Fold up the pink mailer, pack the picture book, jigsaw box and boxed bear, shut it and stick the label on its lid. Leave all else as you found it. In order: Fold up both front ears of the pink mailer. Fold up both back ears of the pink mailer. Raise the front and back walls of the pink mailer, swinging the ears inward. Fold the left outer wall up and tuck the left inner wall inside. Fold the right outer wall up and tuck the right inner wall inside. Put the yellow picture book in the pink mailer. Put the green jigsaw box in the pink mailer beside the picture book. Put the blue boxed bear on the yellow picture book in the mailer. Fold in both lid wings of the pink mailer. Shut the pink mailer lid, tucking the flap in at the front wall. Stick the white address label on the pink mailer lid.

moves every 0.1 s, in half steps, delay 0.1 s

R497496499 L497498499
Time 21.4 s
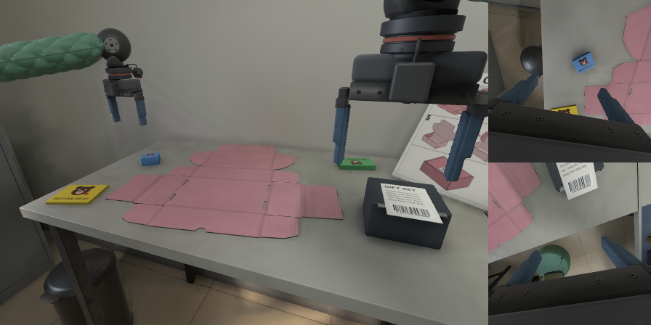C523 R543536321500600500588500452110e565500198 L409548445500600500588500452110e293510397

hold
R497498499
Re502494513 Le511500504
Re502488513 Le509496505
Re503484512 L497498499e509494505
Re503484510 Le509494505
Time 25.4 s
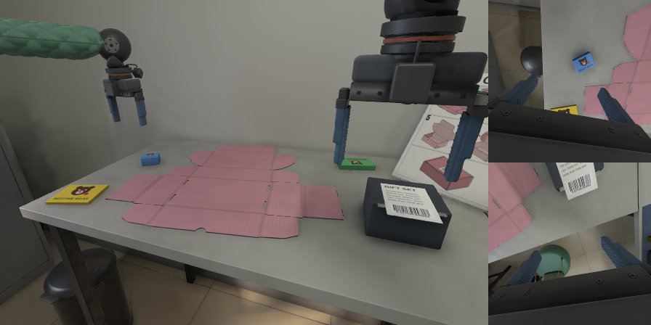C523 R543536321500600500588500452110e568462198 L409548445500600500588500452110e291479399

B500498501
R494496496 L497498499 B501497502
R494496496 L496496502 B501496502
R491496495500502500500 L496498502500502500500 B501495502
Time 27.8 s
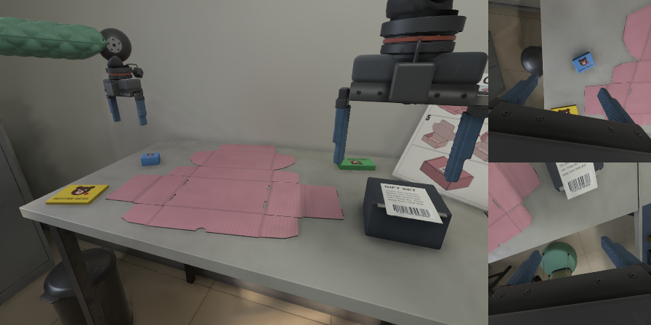C523 R543536321500600500588500452110e596463207 L409548445499600500588501452110e299479382

R476496487500504500500 L492496506 B503483508
R474496488 L494496505500504500500 B503483509
R475496490500504500500 L494496505 B503482509
R478498491 L491496504500504500500 B503482508
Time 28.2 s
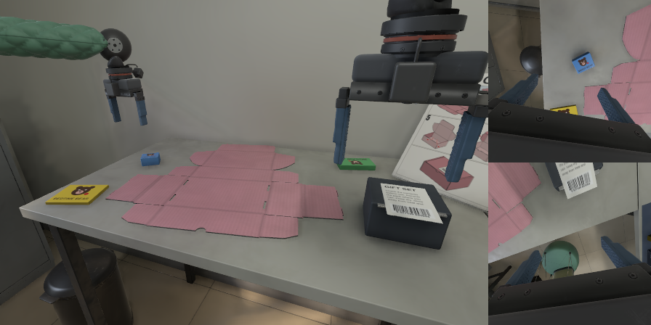C523 R543536321500600500588500452110e603462210 L409548445500600500588500452110e302479378

R480498490500502500500 L491498504 B503483508
R477496489500504500500 L494498505502504499500 B503484508
R477496489 L494498505 B503484508
R478498491500504500500 L491498504500502500500 B503485508
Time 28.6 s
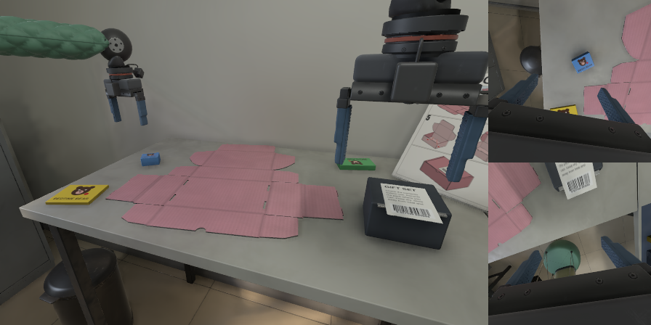C523 R543536320500600500588500452110e610462214 L410548445500600500588500452110e305479374

R480498492 L491496504500502500500 B502485508
R480496492500502500500 L492496506500504500500 B502485507
R481496489500502500500 L493496503 B502486507
R482498491500504500500 L495496503500502500500 B502487507
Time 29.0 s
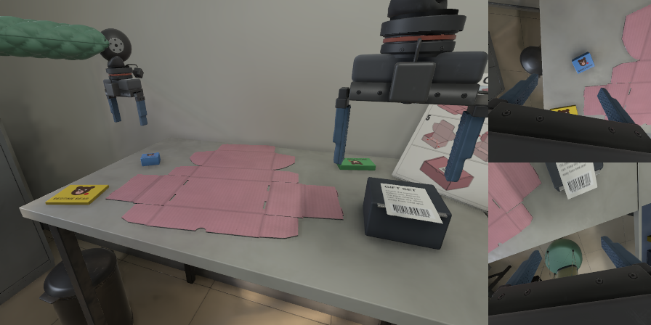C523 R543536321500600500588500452110e616462219 L410548445500600500588500452110e307479370

R483498493 L493498503500502500500 B502488506
R483496493500502500500 L495498503500504500500 B502489505
R485496492500502500500 L495498503 B502489505
R486496493 L495498503 B502490505
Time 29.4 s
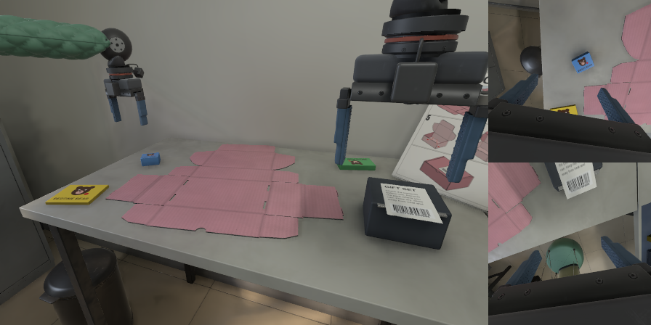C523 R543536320500600500588500452110e621462222 L410548445500600500588500452110e310479367

R488498493500502500500 L496498502500502500500 B502491505
R488498494e496490520 L496498502 B502492504
R488496494500502500500 B501493504
R489496496 L496496500 B501494503
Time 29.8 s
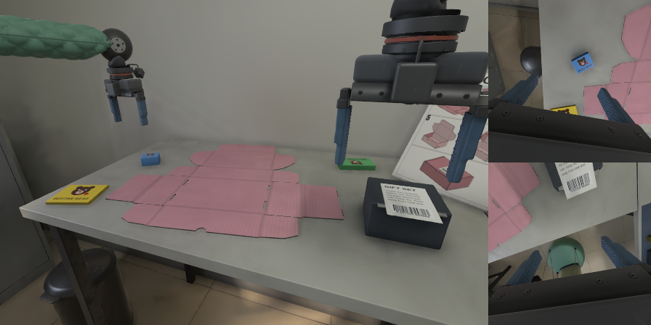C523 R543536320500600500588500452110e625461226 L410548445500600500588500452110e312479365

R491496495 L496496500 B501495503
R494496496 L496496500500502500500 B501496502
B500497501
R496498497 L497498499
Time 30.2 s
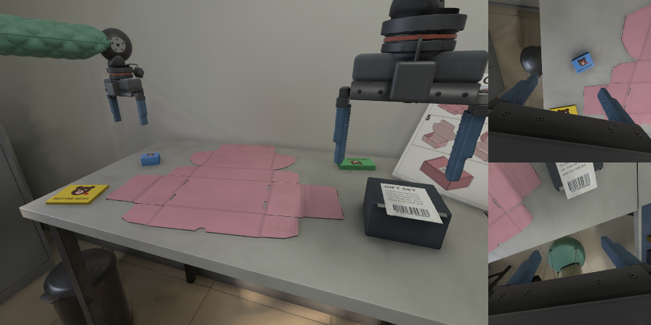C523 R543536321500600500588500452110e627460228 L410548445500600500588500452110e313479364

B500499501
hold
hold
hold
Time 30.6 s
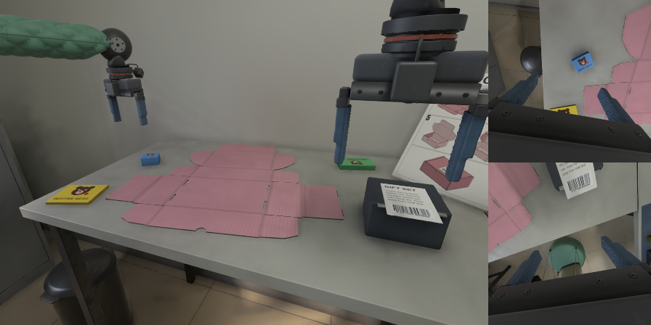C523 R543536320500600500588500452110e627460228 L410548444500600500588500452110e313479363

R491496500500510509460 L505508464500496500460
R483492501501522520460 L512518428499492498460
R472488502498538532460 L519526400499488498460
R464484504495548540460 L522528389499486498460e478516486
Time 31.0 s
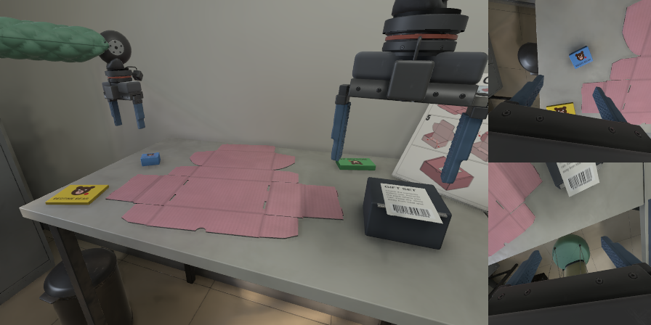C523 R542535321493600500584506446109e628462226 L411550438500600499589500454080e310481362

R459480511489560552460 L522534383499486498460e478512486
R455474517486568558460 L523534381499486498460e481516487
R459470520480572560460 L523536381499486498462e487520491
R460462523476570560472e505522473 L523532382499486498500
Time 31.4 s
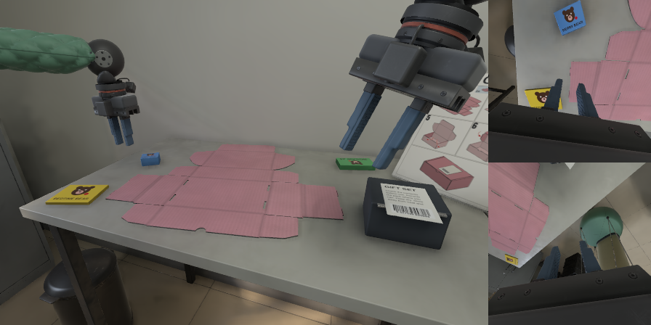C523 R533532323460592503549524416029e629467219 L416557414501600500593499464019e303483357

R466464525471568560500e503520479 L522534383499486498500
R470460530469568559500e502514481 L523532385498486496500
R474464530466566558500e502520481 L522544388498486496500
R480462532464564559500e502518481 L522548398499486498500
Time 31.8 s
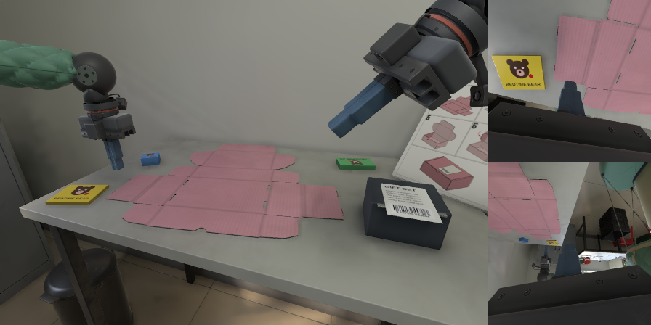C523 R526524329429568516491514401000e630471212 L421565389503600500596497474000e300486355

R485464534460562559500 L524560433
R490468536455560559500 L519564471
R496472537452558558500 L509544491
R498474538451558559500
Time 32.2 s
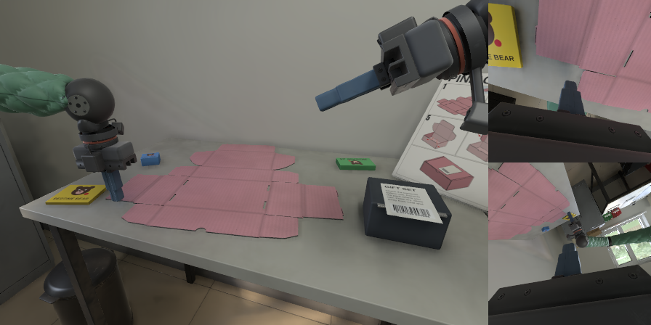C523 R523517336417542536451472417000e630475208 L426577375503600500598497480000e303492356

R502478537448556558500 L497496499499500498500
R505484533450552557500 L497494499
R507490534447552556500
R510498535444552558500
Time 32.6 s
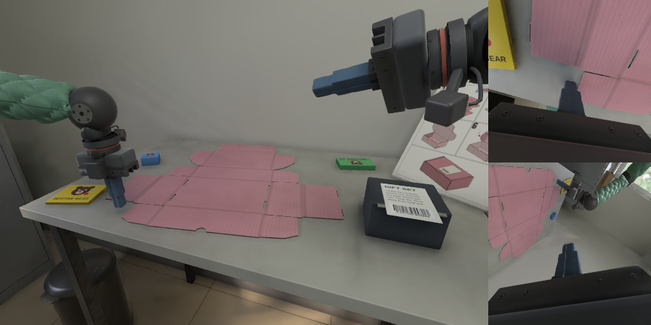C523 R524513345421524557447426459000e630477206 L426579374504600499598496480000e303493356

R512504534444550555500
R512512534442550554500
R513518532441550553500
R513524527441550553500e497460546
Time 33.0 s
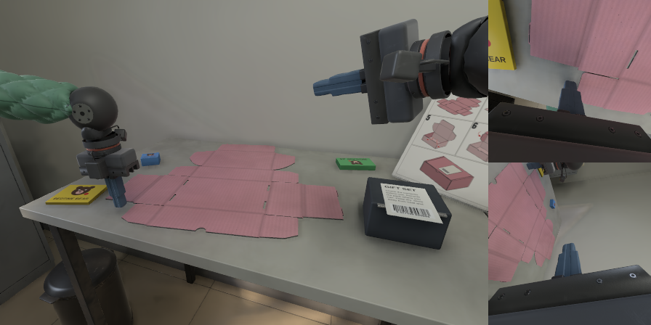C523 R527515352437522574479403512000e630473209 L426579375504600499598496480000e303493356

R513532523438552552500e496462551
R512538521438552547500e492464562
R510544517437554545500e493478563
R511552513437556544500e494496563
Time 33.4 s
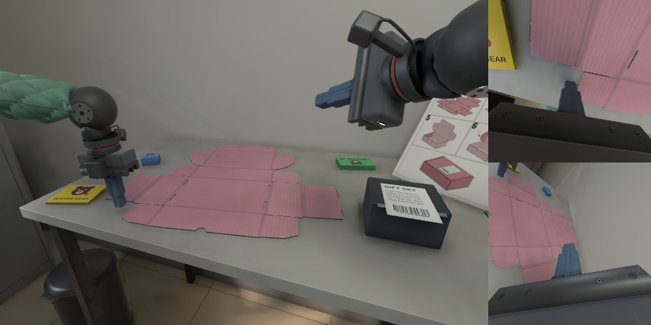C523 R531522358456537582527419552000e629465217 L426579375504600499598496480000e303493357

R508554507435556540500e493492568
R506556504435558536500e486474582
R504558498433562532500
R504558494433562527500
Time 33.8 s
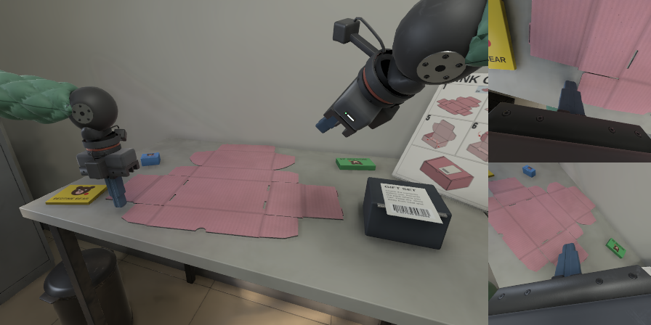C523 R533534360473564572570462560000e627463230 L426579375504600499598496480000e303494357

R502558486433564521500
R502556481433566517500e467466602
R500552476435566511500e460464606
R499546474436564506500
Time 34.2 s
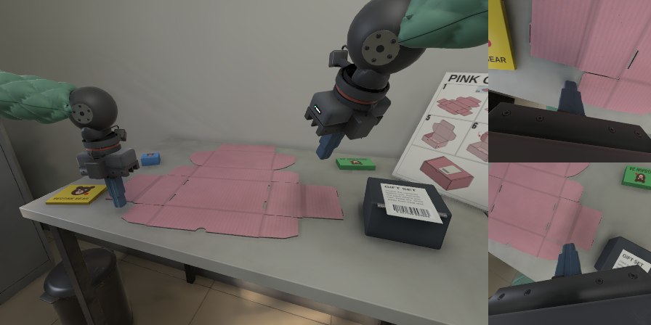C523 R534547358488590543596499528000e623456248 L426579375504600499598496480000e303493356

R496536473441558502500
R493532477451546499500
R486564485471528499500e466516578
R479598497488510499500e473540573
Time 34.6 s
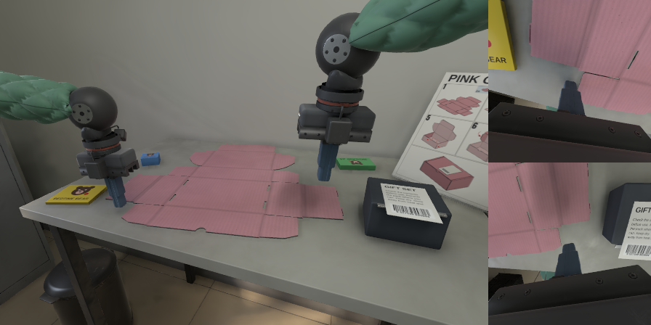C523 R534556353496600505599505484000e616452265 L426579375504600499598496480000e303493356

R477606502
R481588502e492578539
R489548501503500501500e501564515
hold
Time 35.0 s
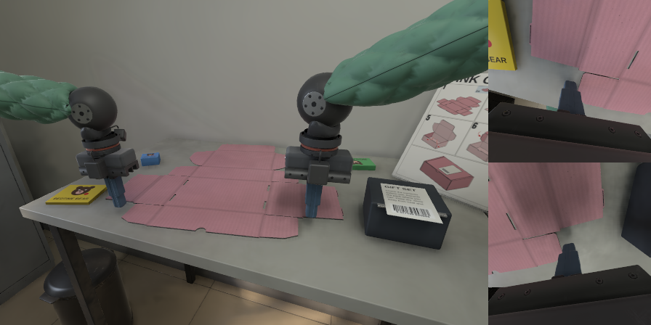C523 R529577354497600500598503480000e612463276 L426579375504600499598496480000e303493356

hold
hold
R499498498
hold
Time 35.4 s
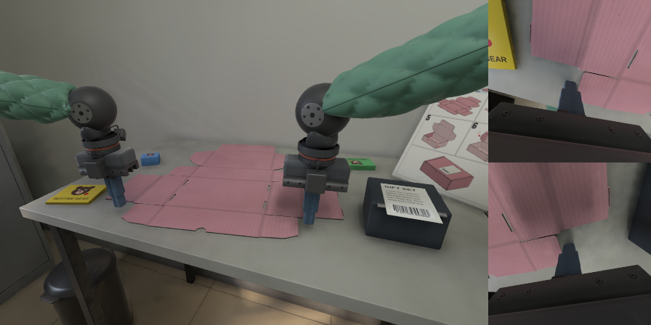C523 R529579354496600501598504480000e612466275 L426579374504600499598496480000e303494356

R497506499 L504506498
R495518498 L507518497
R491522500 L512522497
R491516500 L510516497
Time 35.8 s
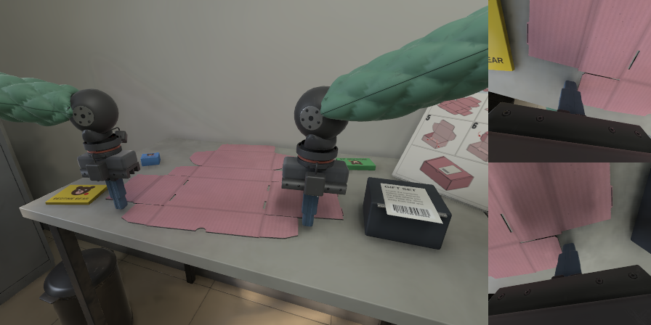C523 R528581354496600501598504480000e612467276 L427581375504600499598496480000e304495357

R489506501 L511508495
R485508501 L515508495
R483506501 L517506494
R487502502 L513502496
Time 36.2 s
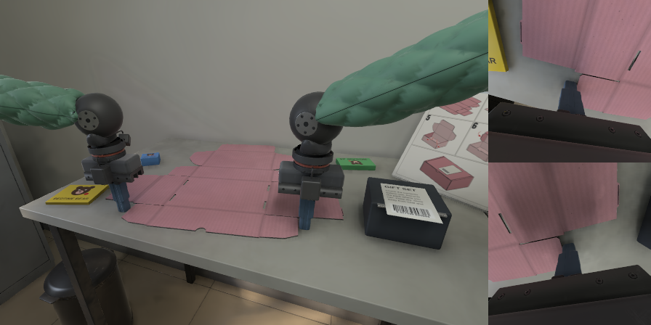C523 R527582354498600501598502480000e611468279 L428582374502600500598498480000e306496358

R491496500 L509496496
R491488500 L509488496
R489478501 L509478496
R487466500 L512468492
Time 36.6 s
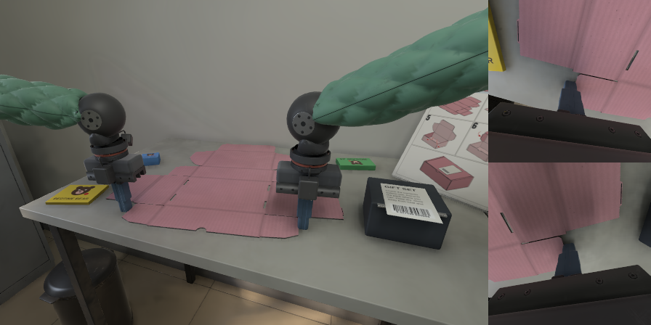C523 R526582354498600500598502480000e611468279 L429582374502600499598498480000e307496359

R479458499e492484511 L517460490
R473454500 L524456491
R462454505 L535454490
R452458507 L548458488
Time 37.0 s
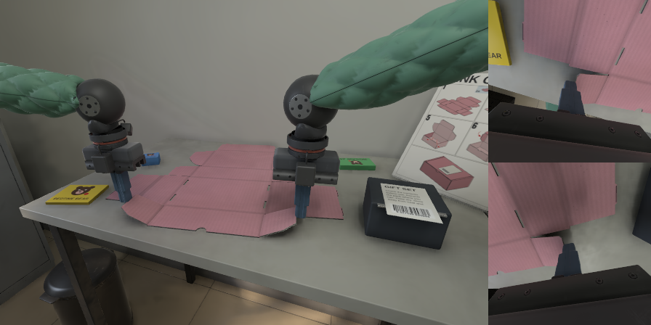C523 R524574354498600500598502480000e610463279 L431574374502600500598498480000e307493359

R443468510 L557468486e547496529
R435480511502500508500 L566478484498500492500e549500528
R430494511502500514500e478512537 L569494482498500486500e544512523
R429510514506498522500e483528530 L571512482497502479500
